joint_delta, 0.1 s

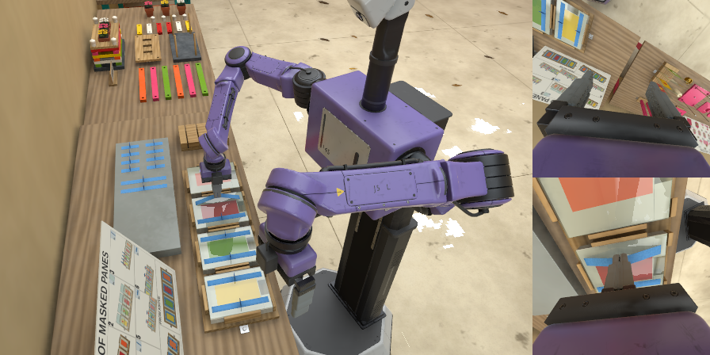R joints 79 76 79 127 -79 -89 6, 380 -283 38, 0 0 -100, -96 28 0, 1. L joints 155 35 30 76 -3 -117 54, 521 334 423, 0 0 -100, 0 100 0, 94. Torso joints 806. Base. Camera 765 673 1054, -38 -63 -68, -87 49 2

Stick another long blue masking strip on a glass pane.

R486492487488470528491499 B500500500
